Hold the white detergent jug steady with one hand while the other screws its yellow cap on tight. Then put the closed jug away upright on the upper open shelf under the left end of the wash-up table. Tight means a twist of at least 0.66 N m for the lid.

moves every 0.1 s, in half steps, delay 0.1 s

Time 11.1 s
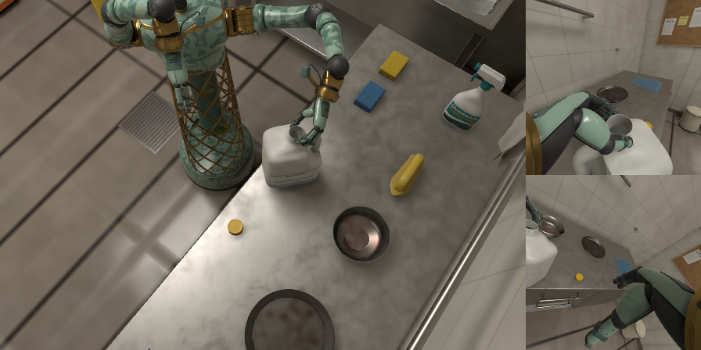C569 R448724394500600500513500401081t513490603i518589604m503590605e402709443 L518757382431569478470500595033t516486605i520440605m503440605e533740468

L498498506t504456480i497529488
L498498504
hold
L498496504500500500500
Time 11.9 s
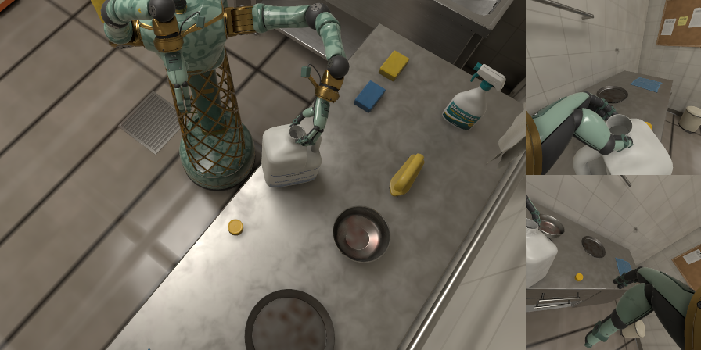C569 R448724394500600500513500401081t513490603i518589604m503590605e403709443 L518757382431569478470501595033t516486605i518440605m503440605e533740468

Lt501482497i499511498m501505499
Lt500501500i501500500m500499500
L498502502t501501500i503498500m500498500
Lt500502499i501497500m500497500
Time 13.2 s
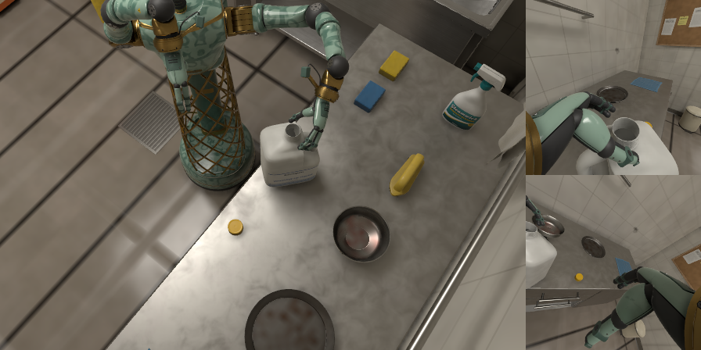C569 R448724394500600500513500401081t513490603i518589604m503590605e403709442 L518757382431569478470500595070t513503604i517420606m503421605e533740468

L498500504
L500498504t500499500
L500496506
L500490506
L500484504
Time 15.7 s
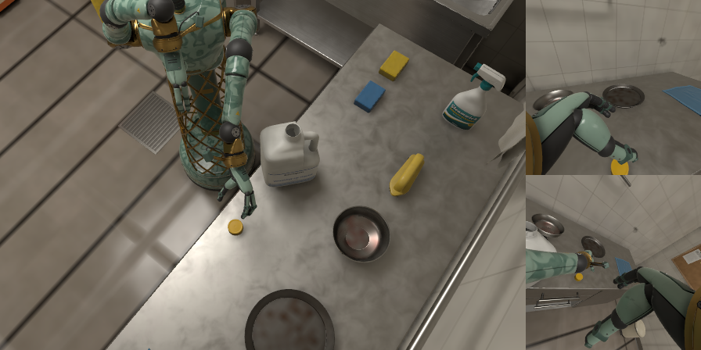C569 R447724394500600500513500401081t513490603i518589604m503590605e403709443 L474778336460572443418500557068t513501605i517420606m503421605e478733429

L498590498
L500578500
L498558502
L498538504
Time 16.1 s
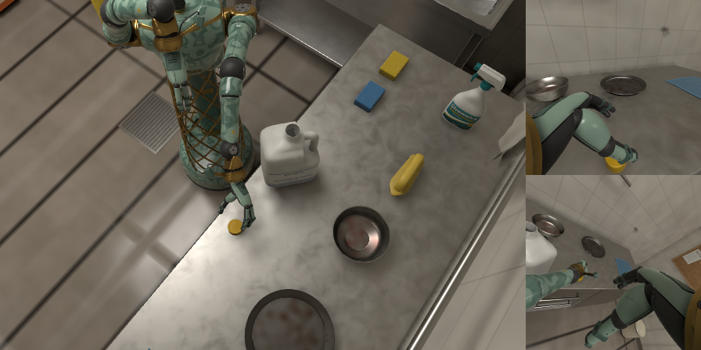C569 R448724394500600500513500401081t513490603i518589604m503590605e403709443 L474798333460572443418500557068t513501605i517420606m503421605e474747425

L500520506
hold
hold
L498498510
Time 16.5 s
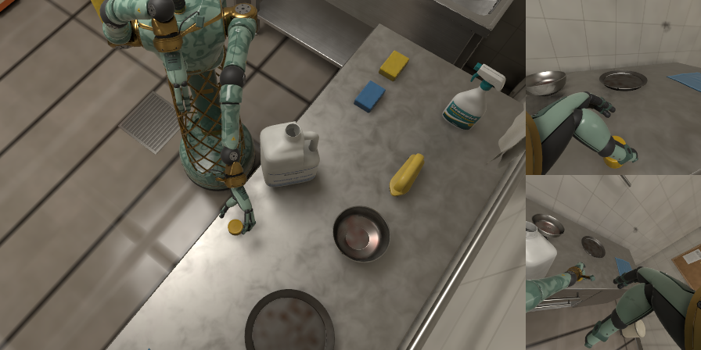C569 R447724394500600500513500401081t513490603i518589604m503590605e403709443 L474803333461572443418500557068t513501605i517420606m503421605e474752424

hold
R498504504 L498502508
R498516504e504520494 L498514508e510524498
R496532504e504538494 L500530508e510540498
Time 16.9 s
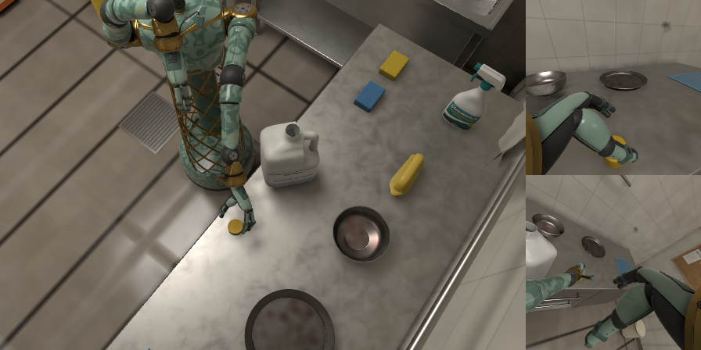C569 R448724394500600500513500401081t513490603i518589604m503590605e403709443 L474804333461572443418500557068t513501605i517420606m503421605e474752424

R496546504e500546494 L500542508e506550498
R498550502e496544494 L500548508e504554498
R498548504e496542494 L498546510e504552498
R498538504e506544494 L498536510e504544500
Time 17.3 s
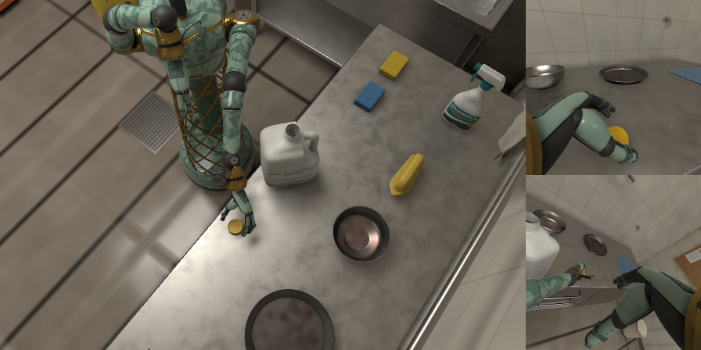C569 R448733394500600500513500401081t513490603i518589604m503590605e402717443 L474812333461572443418500557068t513501605i517420606m503421605e474761423

R496520504e516542494 L498518510e504530500
hold
hold
hold
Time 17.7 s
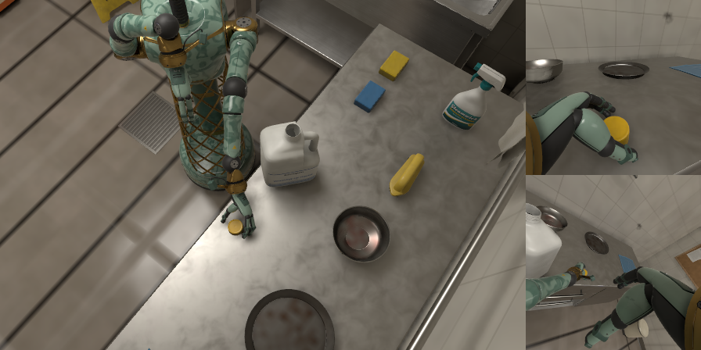C569 R447738394500600500513500401081t513490603i518589604m503590605e403724443 L473817333461572443418500557068t513501605i517420606m503421605e474766424

hold
L500502508i500499500m501501500
L504506512t500491500i500508500m501509500
R498502504 L508508516t500488500i500511500m500512500
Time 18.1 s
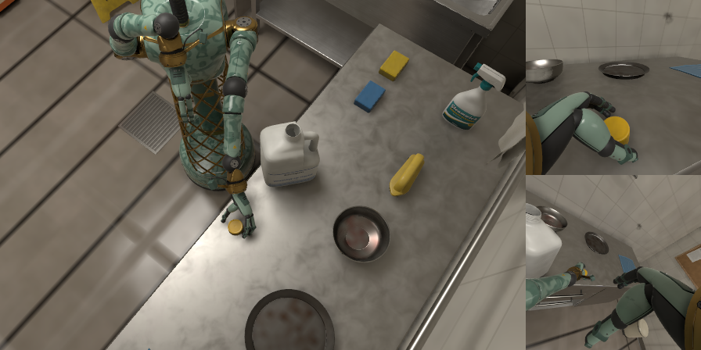C569 R447738394500600500513500401081t513490603i518589604m503590605e403723443 L474817333461572443418500557068t513501605i517420606m503421605e474766424

L504504514500500500500t500489500m500512500
Lt500490500i500510500m500511500
Lt500496500i500509500m500505500
L500502508t500502500i500505500m500499500
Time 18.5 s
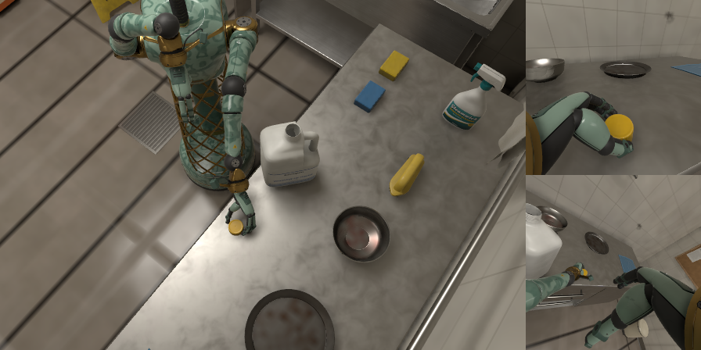C569 R447738394500600500513500401081t513490603i518589604m503590605e403723443 L475818334461572442417500556045t513490605i517431606m504433605e473765424

Lt500493499i500504499m500503499
Lt502474495i500514497m500508498
L498500508t504458486i500524493m500514496
R498494504e504496496 L498494508t504456483i499527491m500516496e504500498
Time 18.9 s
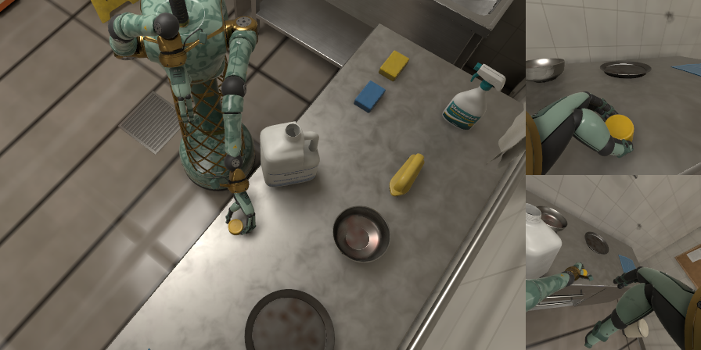C569 R447738394500600500513500401081t513490603i518589604m503590605e403723443 L475818334461572443417500556042t513489605i518435605m504434605e474765424

R498482504e504484496 L498480508t504456482i499530490m500518495e504488498
R498468504e504472494 L498466508m500519495e504474498
R498456504e510466494 L498454510t504459483i499529490m500518495e504464498
R498448504e520468495 L498444510t504463487i497524493m500515496e506456500
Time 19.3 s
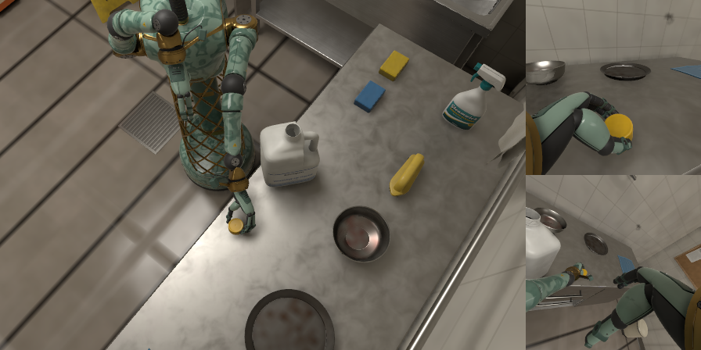C569 R447734394500600500513500401081t513490603i518589604m503590605e403719443 L475814334461572443417500556039t513487605i520436605m504435605e473761424

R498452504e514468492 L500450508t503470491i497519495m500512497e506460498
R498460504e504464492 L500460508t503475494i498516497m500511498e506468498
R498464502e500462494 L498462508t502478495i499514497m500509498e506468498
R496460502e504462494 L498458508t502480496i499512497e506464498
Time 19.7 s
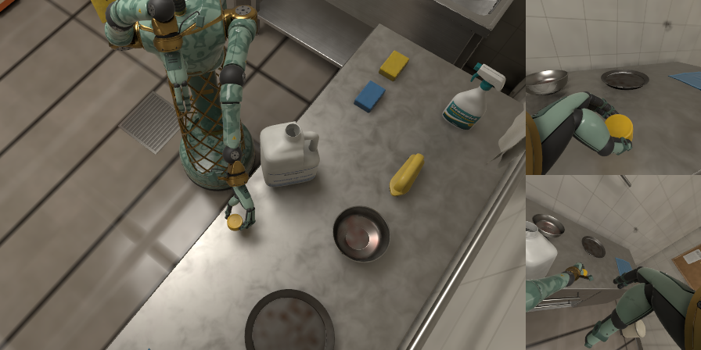C569 R448723394500600500513500401081t513490603i518589604m503590605e405711443 L475804334461572443417500556040t513488605i518436605m504435605e473751424

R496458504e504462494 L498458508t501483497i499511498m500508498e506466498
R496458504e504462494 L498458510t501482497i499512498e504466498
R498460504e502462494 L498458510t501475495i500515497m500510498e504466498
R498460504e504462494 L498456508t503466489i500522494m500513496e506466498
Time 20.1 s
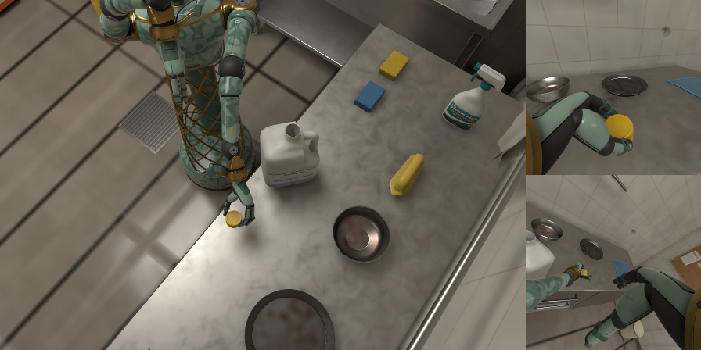C569 R447714394500600500513500401081t513490603i518589604m503590605e405701443 L475794334461572443417500556041t514489605i517435605m503435605e473741424

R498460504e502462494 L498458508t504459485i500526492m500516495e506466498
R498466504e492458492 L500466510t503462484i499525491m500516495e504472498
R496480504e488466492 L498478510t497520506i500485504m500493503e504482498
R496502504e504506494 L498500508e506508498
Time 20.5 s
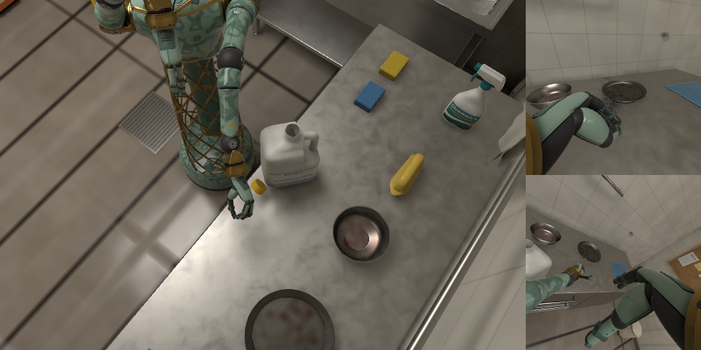C569 R448705394500600500513500401081t513490603i518589604m503590605e404692443 L475786334461572443417500556000t515458596i518453601m503450601e473732424

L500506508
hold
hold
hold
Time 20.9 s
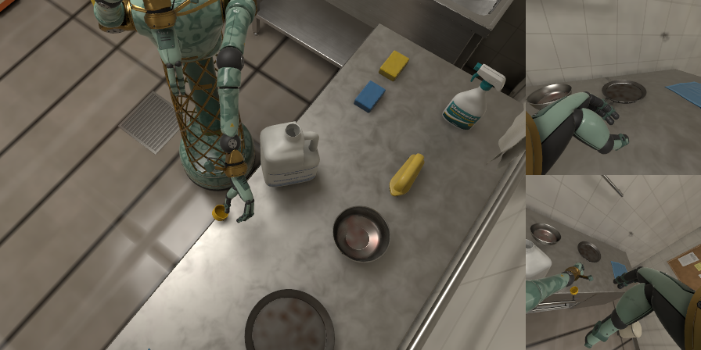C569 R448705394500600500513500401081t513490603i518589604m503590605e405692443 L475786334461572443417500556030t512481604i518439605m503439605e473732424

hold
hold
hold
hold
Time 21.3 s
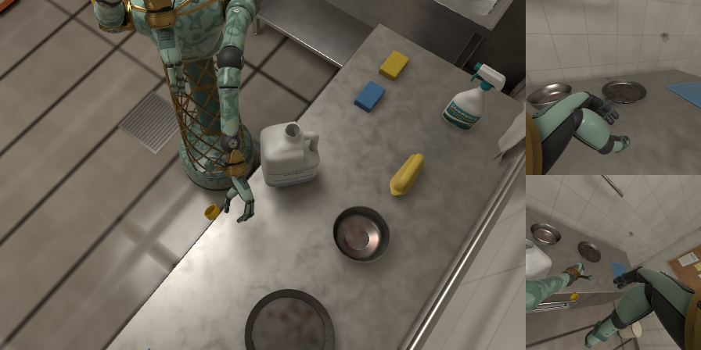C569 R448705394500600500513500401081t513490603i518589604m503590605e404692443 L475786334461572443417500556032t512483604i518438605m503439605e473732424

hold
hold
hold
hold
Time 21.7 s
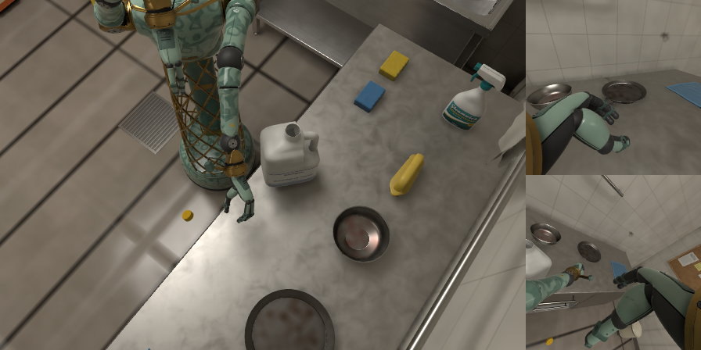C569 R448705394500600500513500401081t513490603i518589604m503590605e404692443 L475786334461572443417500556032t512483604i518438605m503439605e473732424

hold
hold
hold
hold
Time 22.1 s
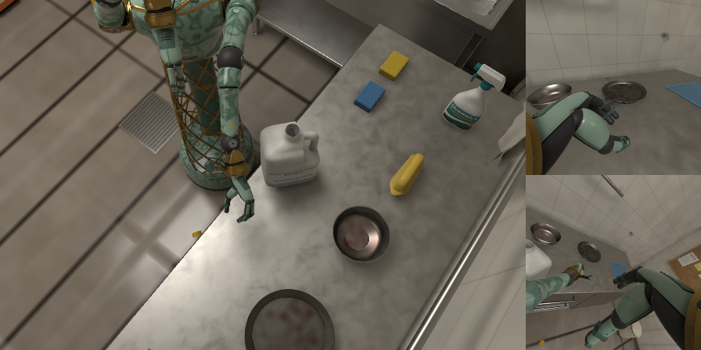C569 R448705394500600500513500401081t513490603i518589604m503590605e404692443 L475786334461572443417500556032t512483604i518438605m503439605e473732424

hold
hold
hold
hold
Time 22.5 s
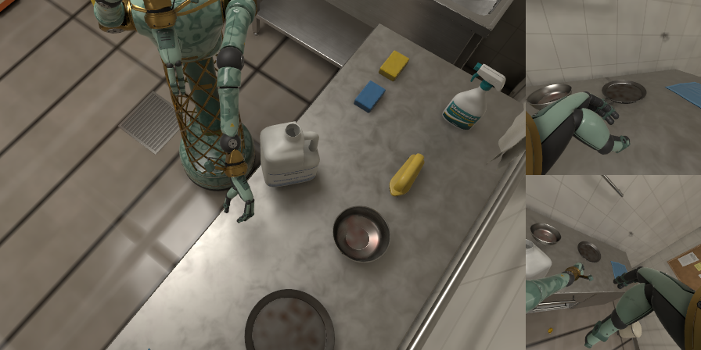C569 R448705394500600500513500401081t513490603i518589604m503590605e404692443 L475786334461572443417500556032t512483604i518438605m503439605e473732424

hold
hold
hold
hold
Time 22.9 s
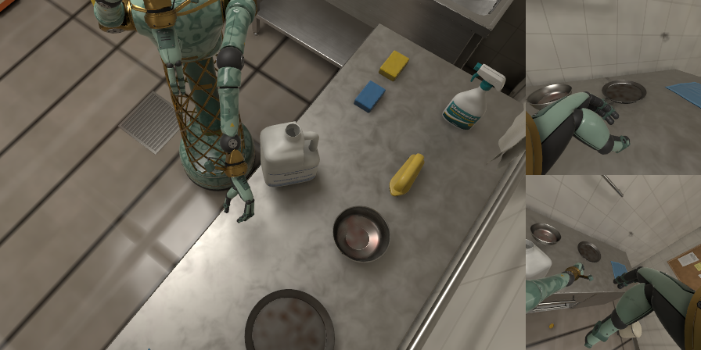C569 R448705394500600500513500401081t513490603i518589604m503590605e404692443 L475786334461572443417500556032t512483604i518438605m503439605e473732424

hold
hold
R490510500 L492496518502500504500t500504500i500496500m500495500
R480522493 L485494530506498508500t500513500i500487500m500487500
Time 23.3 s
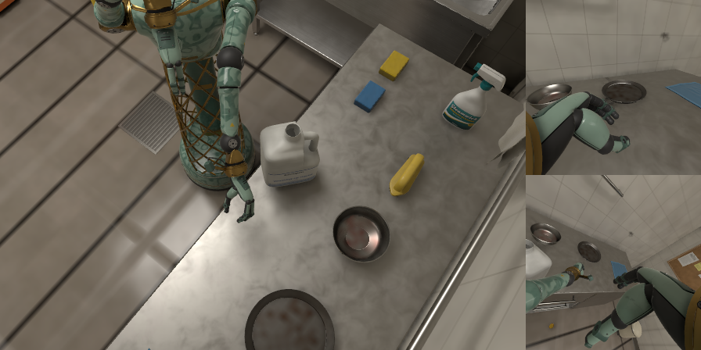C569 R448705394500600500513500401081t513490603i518589604m503590605e404692443 L475786334461572443417500556032t512483604i518438605m503439605e473732424

R466536485 L477488543510498514500t500519500i500482500m500482500
R453550479498500500500 L467484555511498520500
R443562472498498500500 L458482569515498524500i500492500
R437572466498498498500 L454480577519496529500m500497500
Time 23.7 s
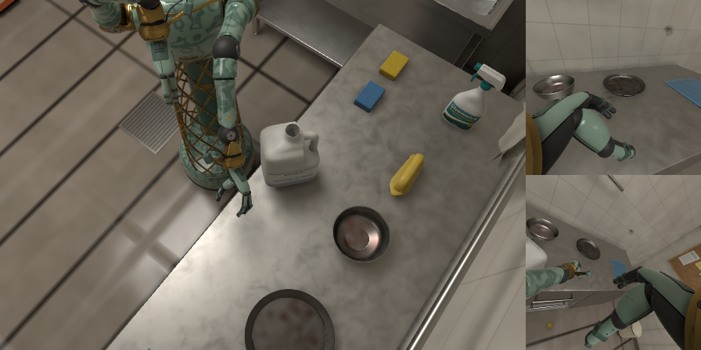C569 R442712390500600499513499401081t513490603i518589604m503590605e393690441 L471783341454571446417488555064t512499605i518422605m503423606e470722427

R435578464e429520472 L454478581521496531500
R437578464e437526470 L454478581521498533500
R439578464498498502500e445530475 L456480581521498533500
R439576464 L460482579521498533500
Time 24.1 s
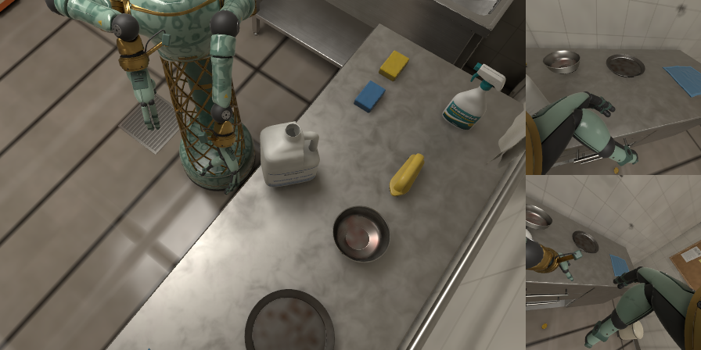C569 R428729382501600499514499401081t513490603i518589604m503590605e377693437 L461778357441566454421462548070t512502604i518419605m503420606e473708434

R439576464 L462484579521498533500
R441576466498500500500 L464486581521496533500
R445578469 L464486581521496533500
R451580471498498500500e471540475 L464486581521498533500
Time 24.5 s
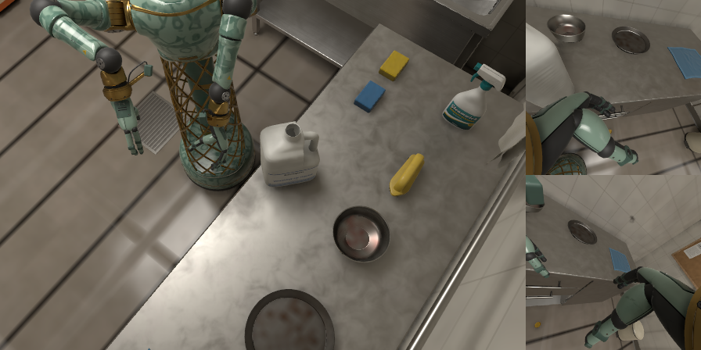C569 R414746373501600498515497401081t513490603i518589604m503590605e366700434 L452774374427557462431438538070t512503604i518419605m503420606e481699441

R467586475e481542471 L466488579521498533500
R483592480496498500500e497538468 L468488579521496533500
R500596486e511534464 L468488579521496533500
R512600494e521538459 L468488577521498533500
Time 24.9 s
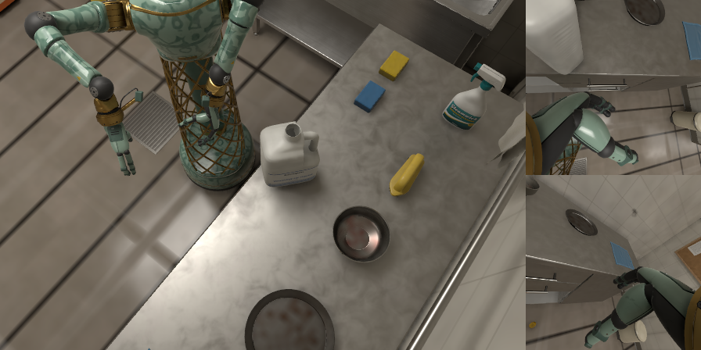C569 R406765367501600496517496402081t513490603i518589604m503590605e361708429 L444771391417544467447419525070t512503604i518419605m503420606e490695446

R518604496498500500500e525546457 L472488569519498531500
R520604497496498500500e525556457 L476490559515498524500
R518604494 L483494544512500518500
R518604494496498500500 L487496528508500512500
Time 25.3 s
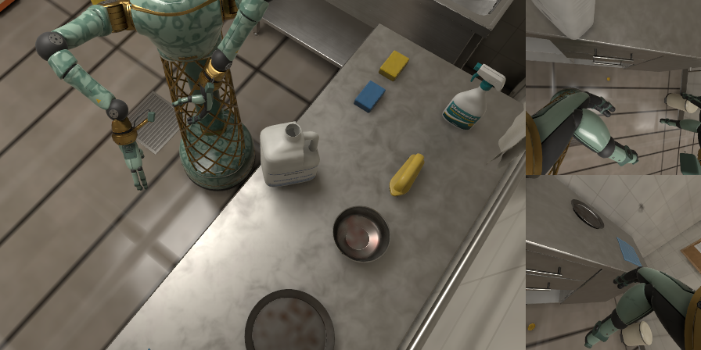C569 R409787365501600495518495402081t513490603i518589604m503590605e366717420 L438768406410530470465407512070t512503604i518419605m503420606e496695450

R518604494 L494498514
R518602494
R518602496496498498500 L500500504
R518600496
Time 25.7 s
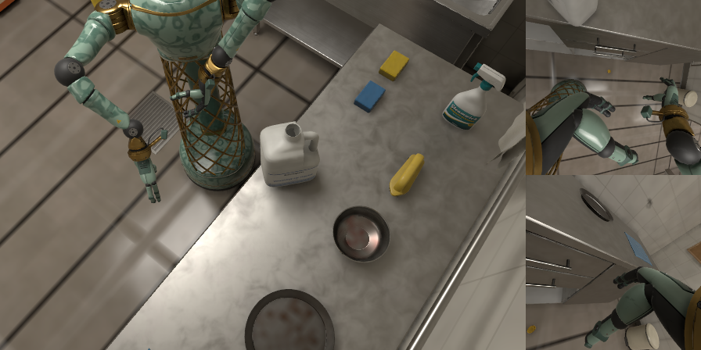C569 R413810363501600494519494402081t513490603i518589604m503590605e371733413 L436768409408526470470405509070t512503604i518419605m503420606e498695450

R516590496498498500500
R514574498498498500500
R510554500
R504534500498500500500
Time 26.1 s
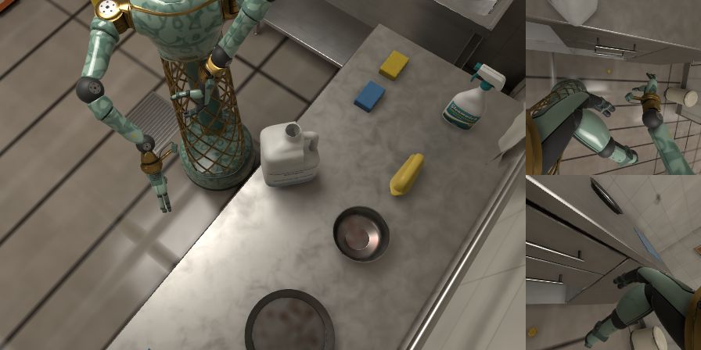C569 R417830362502600492520492402081t513490603i518589604m503590605e378750412 L436768409408526471470405509070t512503604i518419605m503420606e498695450

R502516500
hold
hold
R498498504
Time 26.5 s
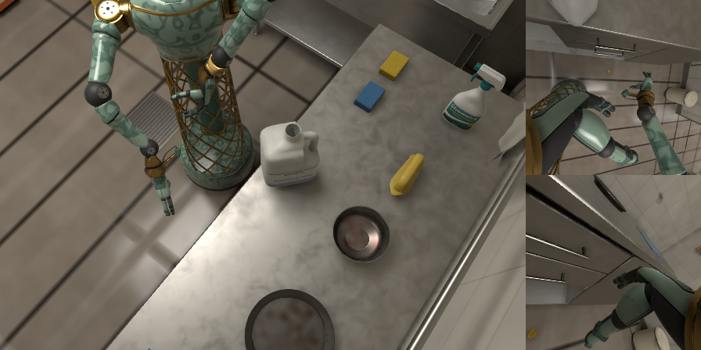C569 R417835361502600492520491402081t513490603i518589604m503590605e380755413 L436768409408526471470405509070t512503604i518419605m503420606e498695450

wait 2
R498498506
L500502502
R500498506
hold
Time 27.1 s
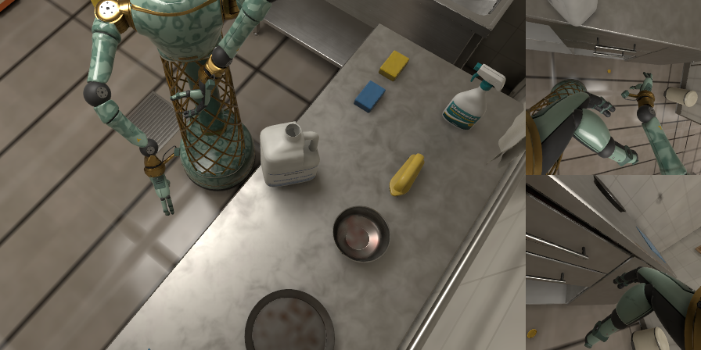C569 R417835362502600492520491402081t513490603i518589604m503590605e380755413 L436768409408526471470405509070t512503604i518419605m503420606e498695450

R500498504
hold
R500500504 L500502502
R500506504 L500506502
R500512504e504516500 L500512504e506520494
R498518504e502522500 L500520504e508528496
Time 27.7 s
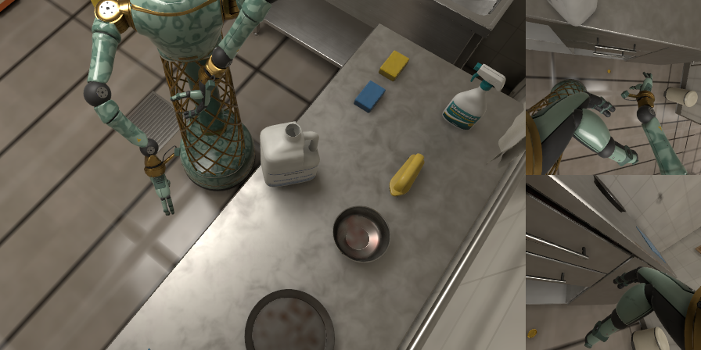C569 R417835362502600492520491402081t513490603i518589604m503590605e380755413 L436768409408526471470405509070t512503604i518419605m503420606e498696449

R498524504e504528500 L500526504e506534496
R500530504e506534500 L500530504e506538496
R500536504e506540500 L500538504e506544494
R500542504e506544500 L500544502e502548492
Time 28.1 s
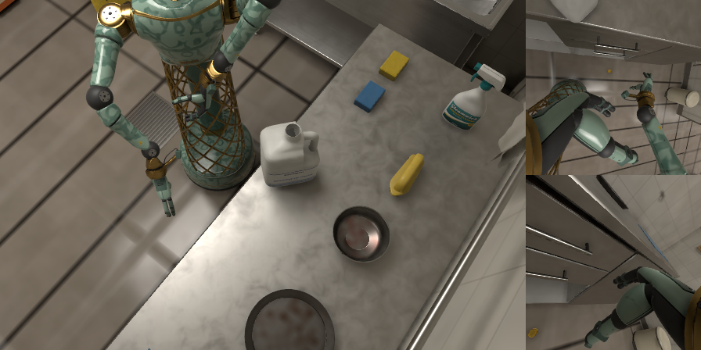C569 R417841362502600492520491402081t513490603i518589604m503590605e380761413 L436774409408526471470405509070t512503604i518419605m503420606e498701450

R500548504e508550502 L500548502e500550490
R500550502e508552502 L500550504e498550488
R500546502e506548502 L500548504e500548490
R500540504e504544500 L500542504e504548494
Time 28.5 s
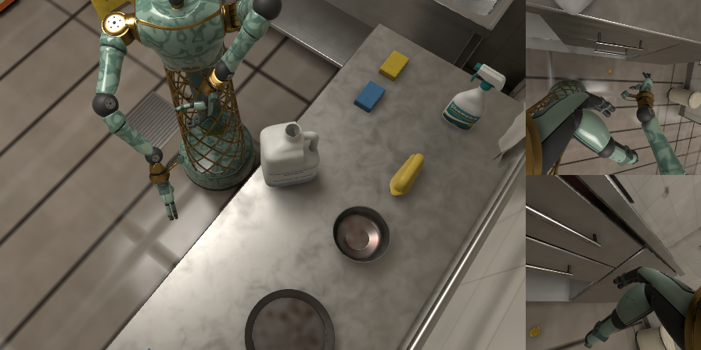C569 R417851362502600492520491402081t513490603i518589604m503590605e380771413 L436784409408526471470405509070t512503604i518419605m503420606e498711449

R498540504e504544500 L500542504e504548494
R498540504e504544500 L500542504e504548492
R500538504e504542500 L500540504e506546494
R500538504e506542500 L500538502e506546494
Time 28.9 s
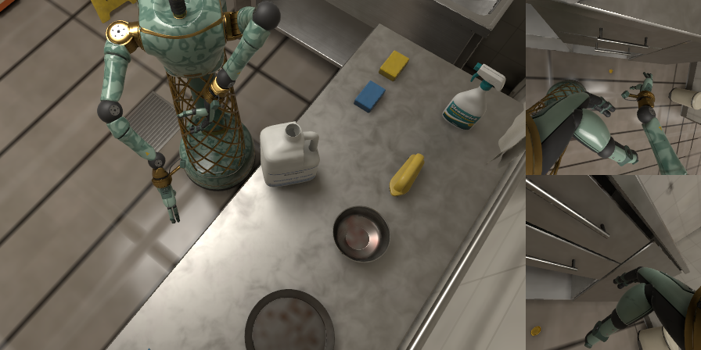C569 R417861362502600492520491402081t513490603i518589604m503590605e380780413 L436794409408526471470405509070t512503604i518419605m503420606e497720449

R500538504e506540500 L500538502e504546494
R500540504e506542500 L498542502e502546492
R500540504e504542500 L498540504e504546494
R498538504e504542500 L500538504e506546496
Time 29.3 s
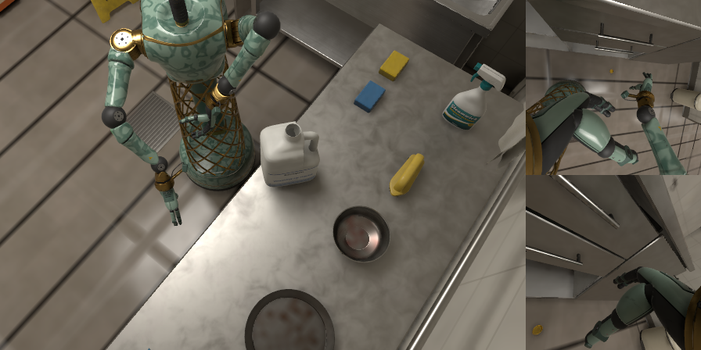C569 R417869362502600492520491402081t513490603i518589604m503590605e380789413 L436803409408526471470405509070t512503604i518419605m503420606e497729449

R498540502e504544500 L500542504e504546494
R500540502e504544500 L500542504e504548494
R500542504e506546500 L500544502e504548494
R500542504e504544500 L500542502e504548494
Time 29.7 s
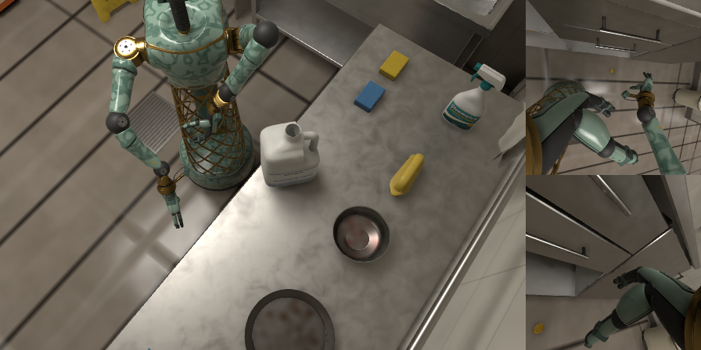C569 R417879362502600492520491402081t513490603i518589604m503590605e380798413 L436812409408526471470405509070t512503604i518419605m503420606e497738449

R500540504e504544500 L500540502e506548496
R500542502e504544500 L500542504e504548494
R500540502e504544500 L500544504e504548494
R500542504e504546500 L500544504e502548494
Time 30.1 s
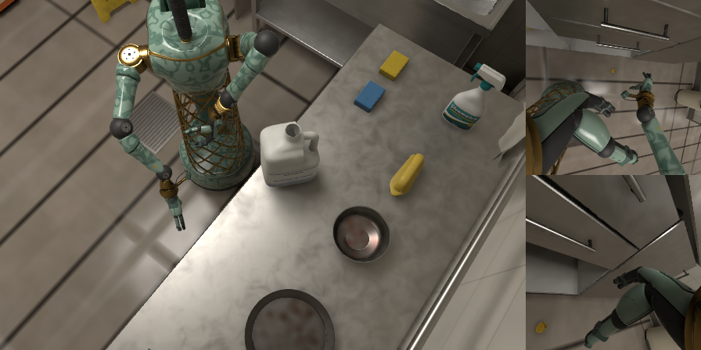C569 R417888362502600492520491402081t513490603i518589604m503590605e380807413 L436821409408526471470405509070t512503604i518419605m503420606e497747449

R498540504e504544500 L500542502e504548494
R498540504e504542500 L500540502e506546496
R500540502e504544500 L500542502e504548494
R500542502e506546500 L500544502e502548494
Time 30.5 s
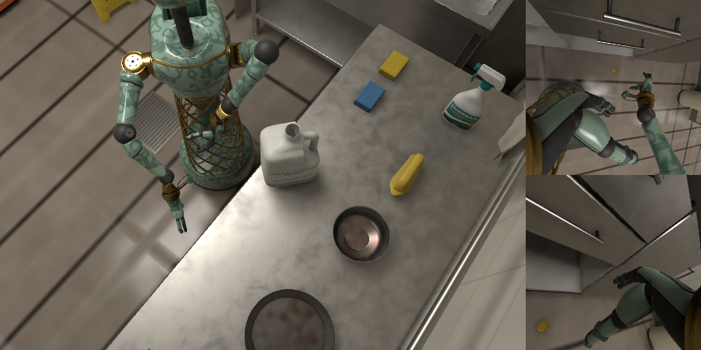C569 R417897362502600492520491402081t513490603i518589604m503590605e380816413 L436830409408526471470405509070t512503604i518419605m503420606e498756449

R500540504e504544500 L500542504e504546496
R500540504e504544500 L500540504e504546496
R500540502e504544500 L500540502e504546494
R500540502e506544500 L500542502e504546494
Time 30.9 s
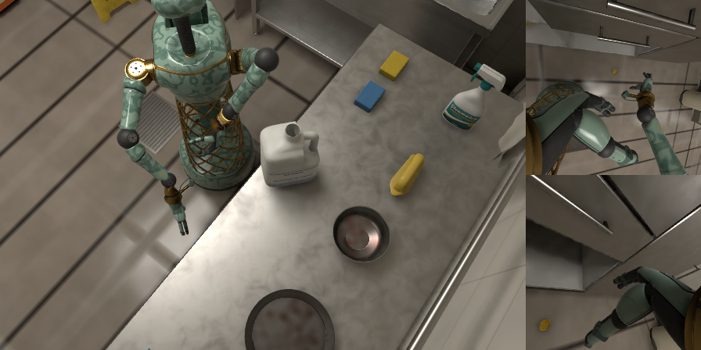C569 R417906362502600492520491402081t513490603i518589604m503590605e380826413 L436839409408526471470405509070t512503604i518419605m503420606e498766449

R500540502e504542500 L500542502e504546494
R500542504e504544500 L500542502e502546494
R500540504e504542500 L500540502e504546496
R498540502e504544500 L500542504e502546496
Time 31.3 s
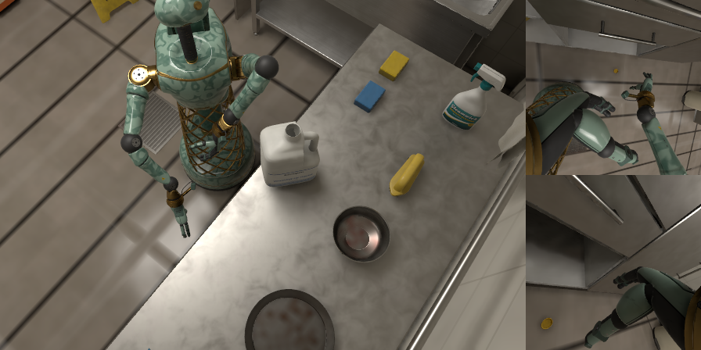C569 R417915362502600492520491402081t513490603i518589604m503590605e380835413 L436848409408526471470405509070t512503604i518419605m503420606e498775449

R498538502e504542500 L500540504e504546496
R500538502e504542500 L500540502e504546496
R500542502e504544500 L498542502e502546494
R500542504e504546500 L498542502e504546496
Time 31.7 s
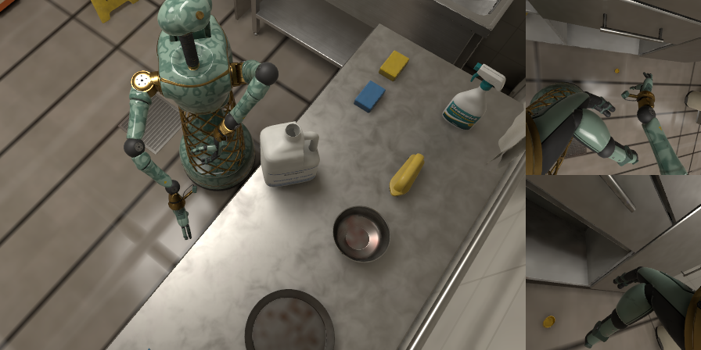C569 R417924362502600492520491402081t513490603i518589604m503590605e380843413 L436857409408526471470405509070t512503604i518419605m503420606e498784449

R500536504e500540500 L500536502e508546498
R500528502e500534498 L500530502e510544502
R500522502e502528498 L500524502e508536500
R498518502e502522500 L500518504e506526498
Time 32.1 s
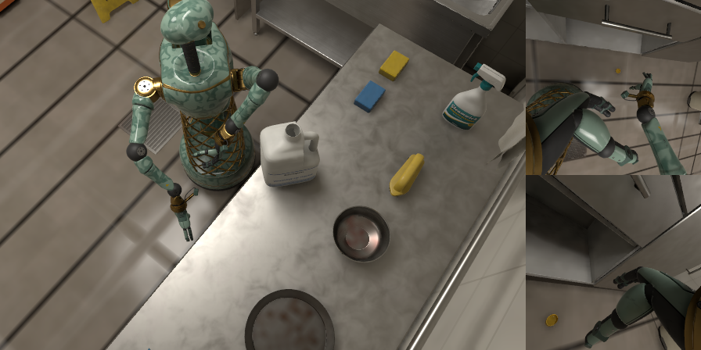C569 R417932362502600492520491402081t513490603i518589604m503590605e380852413 L436865409408526471470405509070t512503604i518419605m503420606e498793449

R500512502 L500512502e502516494
L500506502
hold
hold
